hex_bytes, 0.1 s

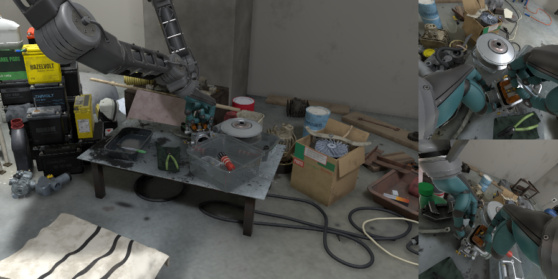R -16 541 1138, 1 100 -1, 91 0 41, 0, tips 19 36 105, 19 52 107, 6 44 69, -10 40 61. L -30 580 1188, -25 66 -71, -88 -46 -11, 18, tips 15 -23 124, 15 -68 125, 6 -44 69, -10 -41 61. Base. Camera 639, 1 46 89, 100 -2 0

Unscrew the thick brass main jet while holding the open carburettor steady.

8008008007F5809698FFF8008008008008008008008008008008087F4800800800800800800F86800800800800800800800800800800800800800800800
